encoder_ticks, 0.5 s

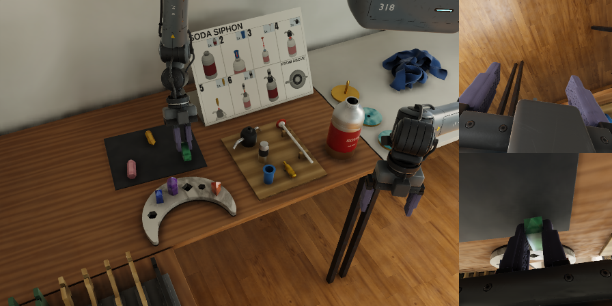R joints 12 97 -98 98 26 8 66, 186 -582 821, 48 15 -86, -41 91 -7, 21. L joints 23 -4 -51 94 37 -109 15, 448 -44 940, 12 -3 -99, -1 -100 3, 94. Torso joints 502. Base. Camera 1109 -351 1781, -69 -7 -72, -10 99 0
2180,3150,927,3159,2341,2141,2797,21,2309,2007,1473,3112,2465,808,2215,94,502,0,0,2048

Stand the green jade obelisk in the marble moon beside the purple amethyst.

2159,3197,947,3268,2411,2001,2413,9,2309,2007,1473,3112,2465,808,2215,94,502,0,0,2048
